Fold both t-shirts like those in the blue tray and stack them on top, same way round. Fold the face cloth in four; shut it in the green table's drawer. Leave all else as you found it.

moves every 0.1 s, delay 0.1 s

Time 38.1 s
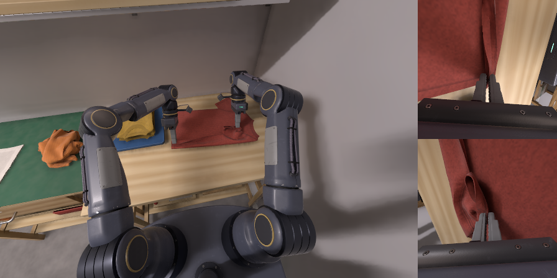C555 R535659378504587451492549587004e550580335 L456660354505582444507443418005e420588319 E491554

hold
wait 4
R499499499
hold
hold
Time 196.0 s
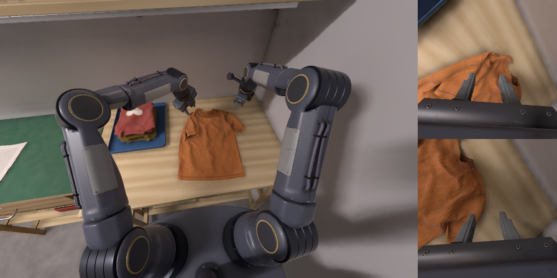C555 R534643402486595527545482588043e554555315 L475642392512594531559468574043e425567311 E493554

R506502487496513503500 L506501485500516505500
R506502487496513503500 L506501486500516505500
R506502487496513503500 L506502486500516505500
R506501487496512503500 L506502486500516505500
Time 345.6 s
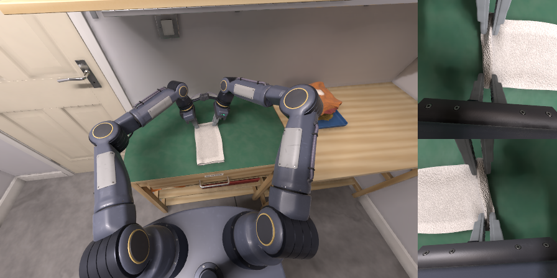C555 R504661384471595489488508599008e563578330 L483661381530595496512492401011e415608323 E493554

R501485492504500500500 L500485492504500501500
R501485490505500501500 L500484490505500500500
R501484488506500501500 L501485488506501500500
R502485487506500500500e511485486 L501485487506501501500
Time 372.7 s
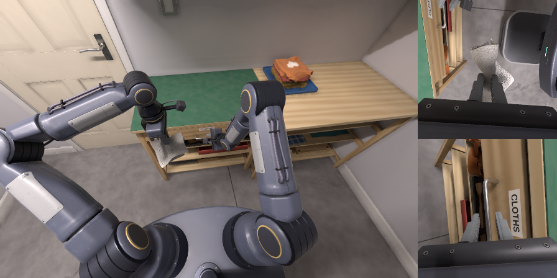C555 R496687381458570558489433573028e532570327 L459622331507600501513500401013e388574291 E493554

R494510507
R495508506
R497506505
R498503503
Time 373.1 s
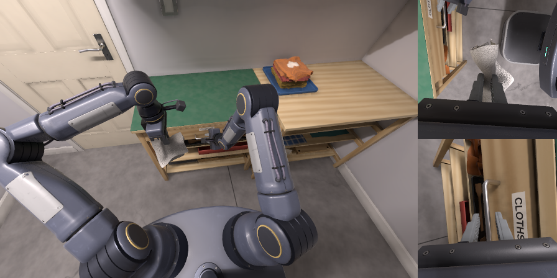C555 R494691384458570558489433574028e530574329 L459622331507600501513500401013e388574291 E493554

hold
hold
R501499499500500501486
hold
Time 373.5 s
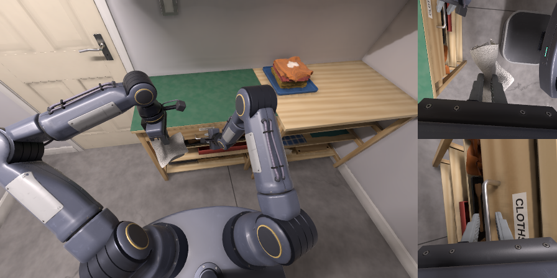C555 R494691385458570558489433573028e530576330 L459622330507600501513500401013e388574291 E493554

hold
hold
hold
hold
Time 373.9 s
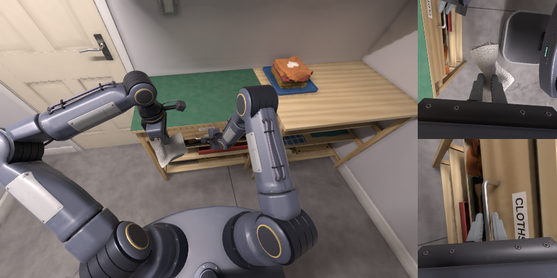C555 R494691385457570558490433574016e531576330 L459622331507600501513500401013e388574291 E493554

R500499499500500500486
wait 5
R500500497
R501500496
R501500494
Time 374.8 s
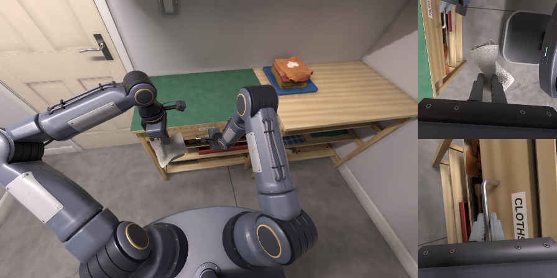C555 R494691385457569558490433573010e531576330 L459622330507600501513500401013e388574291 E493554

R501500491
R502500490
R501500490
R501500492
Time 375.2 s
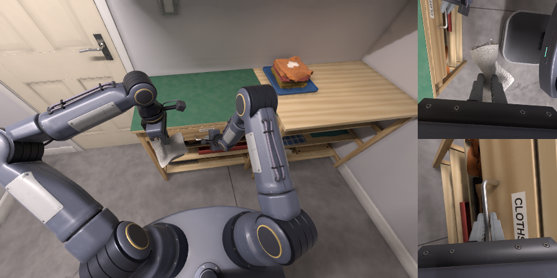C555 R494691383457569558490433573010e530575330 L459622330507600501513500401013e388574291 E493554

R501500492
hold
hold
hold
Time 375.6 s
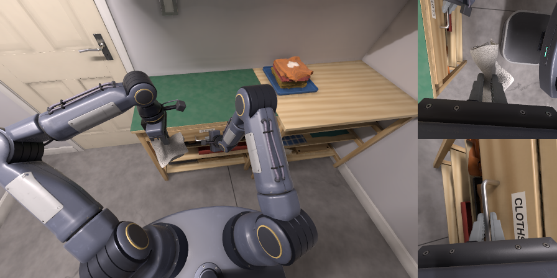C555 R494691382457569558490433573010e530575329 L459622330507600501513500401013e388574291 E493554

R501500494
R501500491
R502500488
R502500485
R503500482
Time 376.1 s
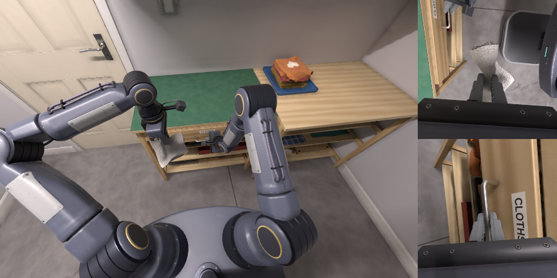C555 R495691380457569558490432573010e529574329 L459622330507600501513500401013e388574291 E493554

R503500479
R503500478
R503500477
R503500476
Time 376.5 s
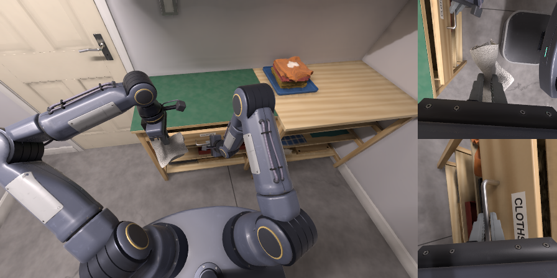C555 R496691373457569558490432573010e527573328 L459622330507600501513500401013e388574291 E493554

R503500476
R503500476
R503500477
R503500476
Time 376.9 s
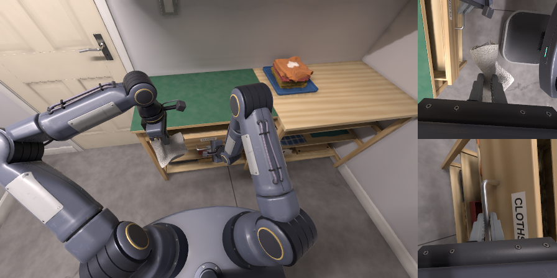C555 R497691365457569558490432573010e525572327 L459622330507600501513500401013e388574291 E493554

R503500476
R503500476
R503500476
R503499476
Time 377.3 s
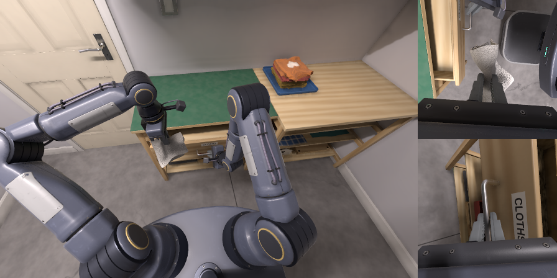C555 R498691357457569558490432573010e523572326 L459622330507600501513500401013e388574291 E493554

R503499476
R503499477
R503499477
R503499477
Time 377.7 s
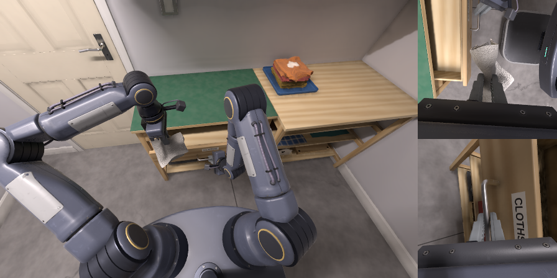C555 R499691349457569558490433573010e521573326 L459622330507600501513500401013e388574291 E493554

R502499478
R502499480
R502499483
R501499487
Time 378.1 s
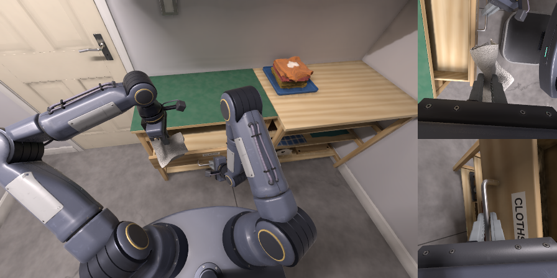C555 R500691342457569558490433573010e519575326 L459622330507600501513500401013e388574291 E493554

R501499489
hold
hold
hold
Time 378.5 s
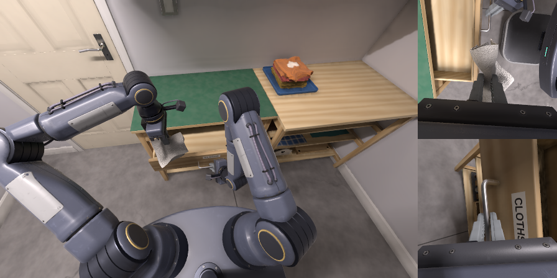C555 R500691339457569558490433573010e518576326 L459622330507600501513500401013e388574291 E493554

L500499500500499500500
R500499495 L500499500500498500500
L501499501499496499500
L501499501499495499500
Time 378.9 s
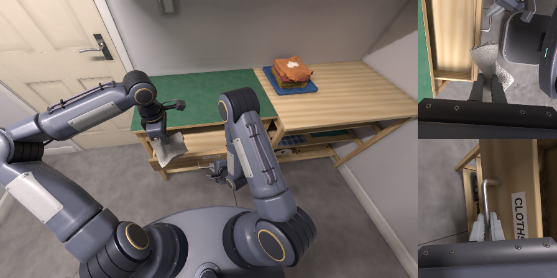C555 R500691338457569558490433573010e518576326 L459622331507600501515500401013e388574291 E493554

R500499495 L501499502499495499500
R500499494 L500500503499494499500
R500499494 L501500504499493499500
R500499494 L501499504499492499500
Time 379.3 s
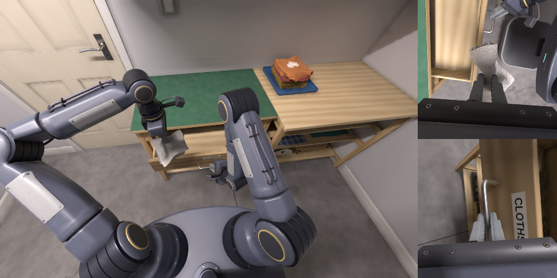C555 R501691338457569558490433573010e518576326 L459622332509600499523497403013e388574291 E493554

R500499494 L501499504499490498500
R500499493 L501500505498489498500
R500499493 L501500506498489498500
R500499493 L502499506498488498500e502502504
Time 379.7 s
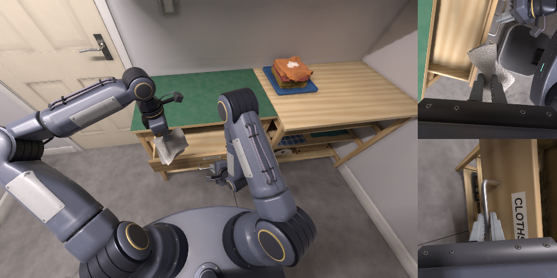C555 R501691337457569558490433573010e517576326 L459622335511599498536494407012e389573291 E493554

R500499494 L502500506498487498500e501503504
R500499493 L503500506497487498500
R500499493 L503500506497488498500
R500499493 L503500506498488498500
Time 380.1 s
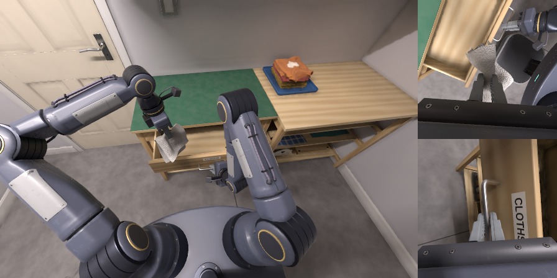C555 R501691336457569558490433573010e517577326 L460623338514599497552490415012e389574292 E493554

R500499493 L503500506498487497500
R500499493 L503500507498486497500
R500499493 L503501507498487498500
R500499493 L504501507498488498500
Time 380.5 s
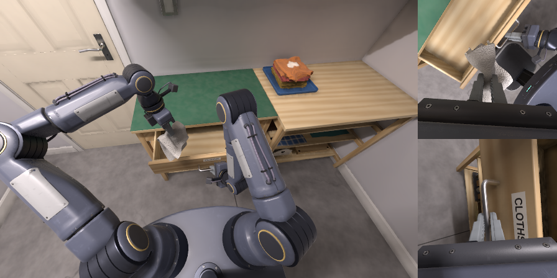C555 R501691335457569558490433573010e516577327 L461623341518598497567485427012e390573293 E493554

R500499493 L504501506498488498500e502503504
R500499493 L504501506498487498500e501504505
R500499494 L504501507498487498500e502502504
R500499494 L504501507498487497500
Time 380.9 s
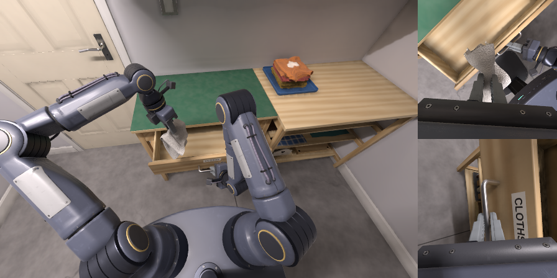C555 R501691333457569558490433573010e516578327 L462624344521598497578481440012e391574294 E493554

R500499493 L504501506497487497500
R501499493 L505501506497487498500
R501499493 L506501507498487498500
R501499493 L505502507498487498500
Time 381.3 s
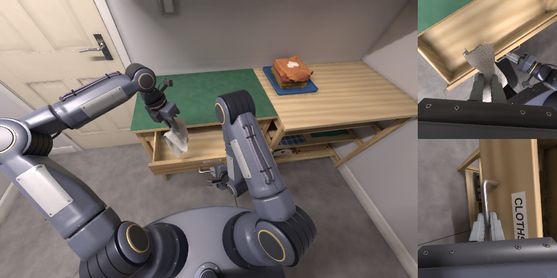C555 R501691332457569558490433573010e516578327 L464625347525597498587476456012e392573295 E493554

R501499493 L505502507498487497500
R500499493 L506502507498487498500
R500499493 L506502507498487498500e503504506
R501499493 L506502507498487498500
